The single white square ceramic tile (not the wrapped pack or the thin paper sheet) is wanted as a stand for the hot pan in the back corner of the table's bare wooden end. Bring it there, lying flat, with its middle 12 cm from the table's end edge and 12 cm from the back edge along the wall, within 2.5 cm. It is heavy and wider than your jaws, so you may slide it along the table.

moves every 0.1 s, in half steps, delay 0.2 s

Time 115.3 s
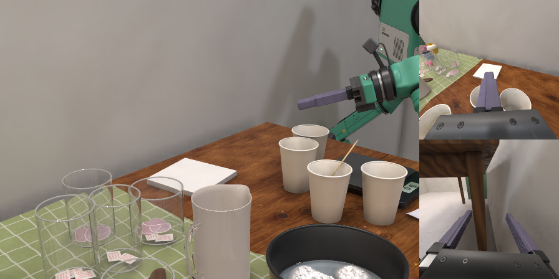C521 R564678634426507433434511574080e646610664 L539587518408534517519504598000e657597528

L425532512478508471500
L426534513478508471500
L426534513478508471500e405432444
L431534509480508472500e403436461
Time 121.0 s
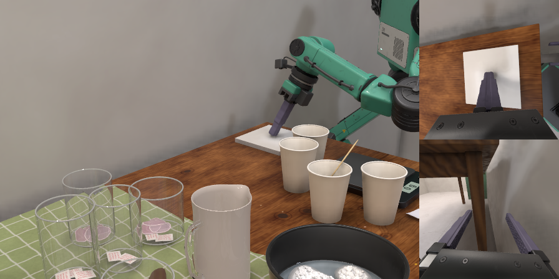C521 R564678635426507433434512574080e646610664 L538622583457590507565525572000e603586521

L501392498502500516540
L500402500501500513540
L500424500501500510500
L502450501501500506500
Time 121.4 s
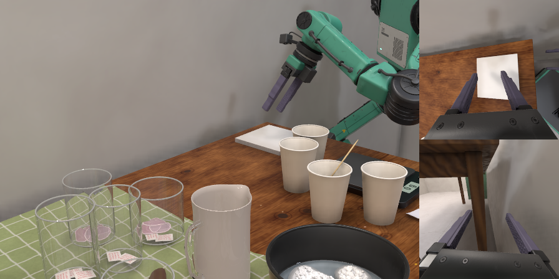C521 R564678634426507433434512574080e646610664 L537605583450586508562529572061e600581520

L503476499501500503500
hold
hold
L502500501
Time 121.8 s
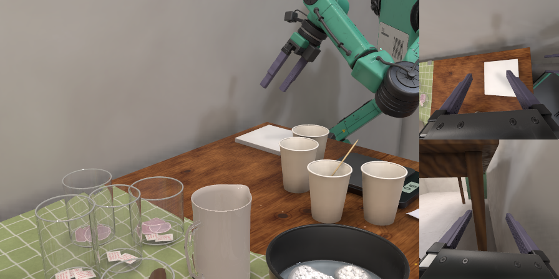C521 R564678634426507433434512574080e646610664 L537593582446584509561532573080e597578520

hold
hold
hold
L503498502
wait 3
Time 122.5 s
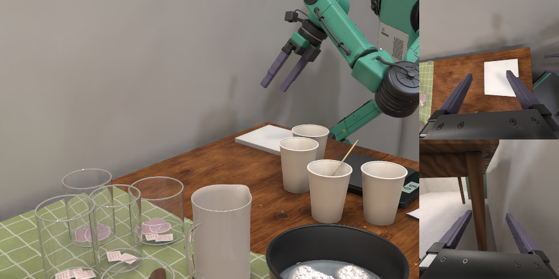C521 R564678634426507433434512574080e646610664 L537593583446584509561532573080e596578520

hold
hold
hold
hold
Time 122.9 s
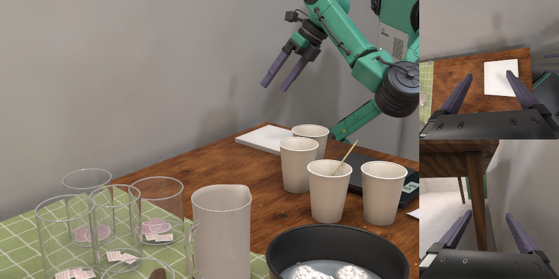C521 R564678634426507433434512574080e646610664 L537593583446584509561532573080e596578520

hold
hold
hold
hold
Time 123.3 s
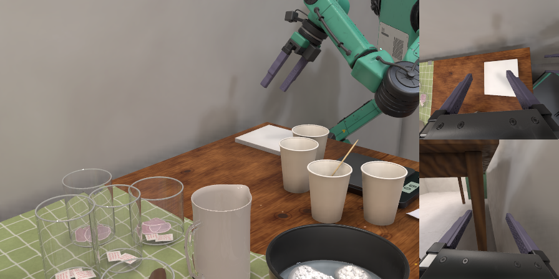C521 R564678634426507433434512574080e646610664 L537593583446584509561532573080e596578520

done
